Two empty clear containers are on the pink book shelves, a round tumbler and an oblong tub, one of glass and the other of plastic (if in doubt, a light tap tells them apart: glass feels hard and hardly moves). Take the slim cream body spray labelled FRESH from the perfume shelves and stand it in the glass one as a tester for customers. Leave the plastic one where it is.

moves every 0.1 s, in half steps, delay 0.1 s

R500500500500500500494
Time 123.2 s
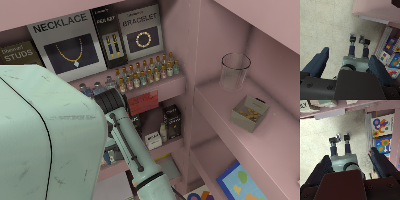C547 R468662342500600500593500536094e499636282 L385662316500600500593500536094e392641252

R493516507508506497500
R483542517518514494494
R477560526529522492500
R481566531536526491493
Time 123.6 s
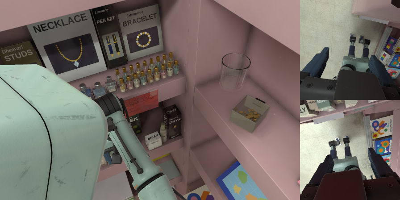C547 R466668344503600508595495530082e502635280 L385662316500600500593500536094e392641252

R487562534537526490500
R496558535537526490494
R506552535539524492500e484490455
R514544537539524492492e464488440
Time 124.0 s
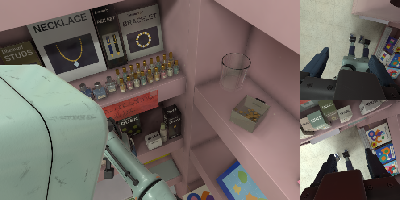C547 R464678350512595529598484512069e503634275 L385662316500600500593500536094e392641252

R523536535539524492500e446490428
R531530537537524493493e432494430
R540526538537524493500e432500436
R545520539540524494493e437504447
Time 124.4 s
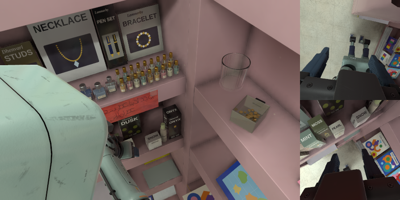C547 R469684357521586547598480494054e494633264 L385662316500600500593500536094e392641252

R551516540540524494500
R554512540540522494500
R543508533531518495500e462506481
R524504520e497500500
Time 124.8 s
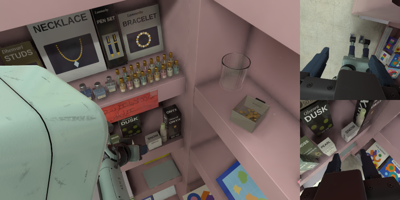C547 R477687363531573561595479476047e484634258 L385662316500600500593500536094e392641252

Re533494515
R503502500502502499500e555492525
R510502507508504497493e538494519
R526502523519512496500e495500506
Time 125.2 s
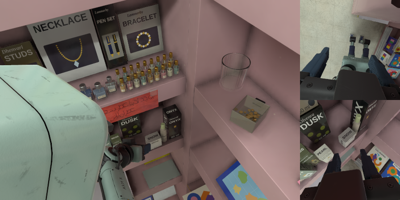C547 R479687365533570563594480473045e491633261 L385662316500600500593500536094e392641252

R540502538531518495500e450508496
R547504545538524495500e419516494
R548504546538524495500e406522504
R500500500500500500500
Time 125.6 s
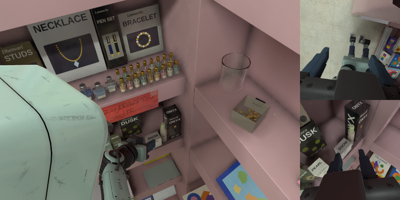C547 R486687372543556571589484458040e480635260 L385662316500600500593500536094e392641252

hold
hold
hold
hold
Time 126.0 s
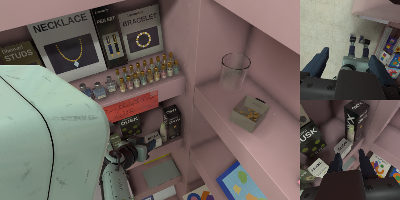C547 R484687370540560569591482463040e484634260 L385662316500600500593500536094e392641252

hold
hold
R504506502499502498500
R508516504499506496500e497502520
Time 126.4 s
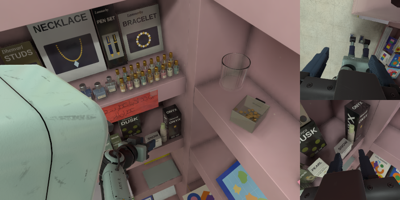C547 R484687370540560569591482462040e484634260 L385662316500600500593500536094e392641252

R513526511500512490500e497502534
R519532516502516489500e501504549
R522534521505520486500e503506559
R525530524511520487500e510506565
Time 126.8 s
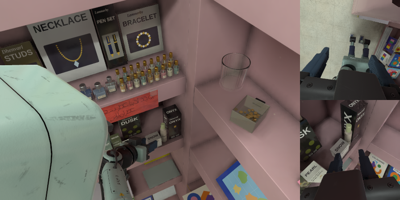C547 R487692372550557566586477455040e484634268 L385662316500600500593500536094e392641252

R524522530518520487500e516508567
R522512534525518490500e524508567
R520500538533514494500e528510563
R515488538538512497500e533510555
